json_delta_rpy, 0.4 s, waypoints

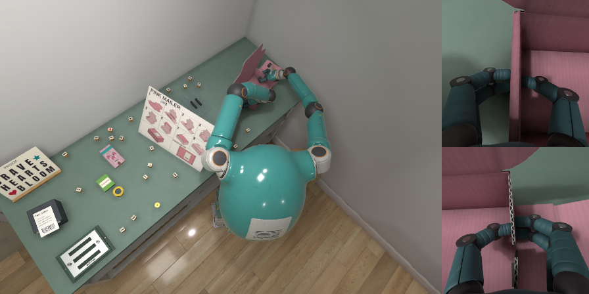R 769 -124 819, 44 53 -72, 77 -64 1, 0, tips 0 -10 128, 12 5 129, -12 5 131. L 579 8 821, 40 44 -81, 76 -65 3, 12, tips 0 15 129, 12 -13 129, -12 -13 129. Base. Camera -311 359 2133, 40 -14 -91, -6 -99 12

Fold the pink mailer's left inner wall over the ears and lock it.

{"right": {"position": {"x": 0.0, "y": -0.5, "z": -12.9}, "rotation": {"roll": 1.1, "pitch": -0.4, "yaw": -0.1}, "thumb": {"thumb_x": 0.0, "thumb_y": 15.6, "thumb_z": -11.2}, "index": {"index_x": 0.0, "index_y": -13.3, "index_z": -7.6}, "middle": {"middle_x": 0.0, "middle_y": -13.6, "middle_z": -9.7}}, "left": {"position": {"x": 2.8, "y": 3.5, "z": -17.7}, "rotation": {"roll": 3.7, "pitch": -0.4, "yaw": 1.1}, "grip": 0.00, "thumb": {"thumb_x": 0.0, "thumb_y": -4.6, "thumb_z": -2.7}, "index": {"index_x": 0.0, "index_y": 2.4, "index_z": -0.1}, "middle": {"middle_x": 0.0, "middle_y": 2.7, "middle_z": -0.2}}, "base": {"forward": 0.0, "left": 0.1, "turn_left": 0.0}}
